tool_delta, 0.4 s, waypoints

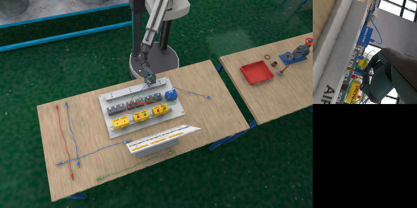R 65 1387 831, -25 34 -91, 93 -16 -32, 0, tips 14 39 103, 19 57 103, 7 33 70, -8 29 65, -17 31 57. Base. Camera 2276, 8 90 43, 100 -9 0

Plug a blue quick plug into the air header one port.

R494500500500500499500t505508496i502491495m500500500r500500499l501500501 B500500500
